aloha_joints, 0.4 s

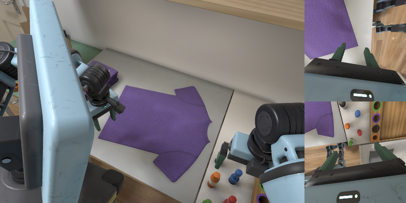R joints 43 119 13 112 128 -101 26, 340 -428 250, 0 0 -100, 0 -100 0, 110. L joints 142 19 -90 108 -68 90 -25, 403 23 136, 0 0 -100, -91 40 0, 56. Torso joints 367. Base. Camera 55 -296 743, 62 25 -74, 39 -92 2
[2.484, 0.326, -1.571, 1.883, -1.182, 1.573, -0.429, 0.51, 0.743, 2.082, 0.234, 1.959, 2.225, -1.770, 0.460, 1.00, 0.367, 0.000, 0.000, 0.000]

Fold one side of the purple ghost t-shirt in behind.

[2.451, 0.385, -1.640, 1.929, -1.237, 1.517, -0.208, 0.42, 0.743, 2.083, 0.234, 1.960, 2.226, -1.769, 0.460, 1.00, 0.367, 0.000, 0.000, 0.000]
